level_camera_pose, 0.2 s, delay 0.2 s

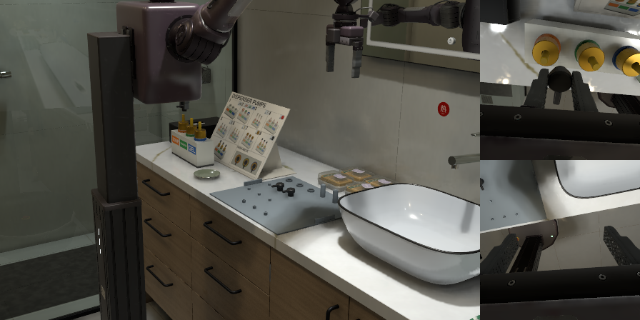R 283 247 1658, 0 100 0, 44 0 -90, 110. L -235 524 2502, 0 100 0, 55 0 -84, 28. Base. Camera 746, 0 29 96, 100 0 0
R571562665500600500544500410110 L441631875500600500555500416028 B500500500

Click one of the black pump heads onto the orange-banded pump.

L437632881500600500554500416020
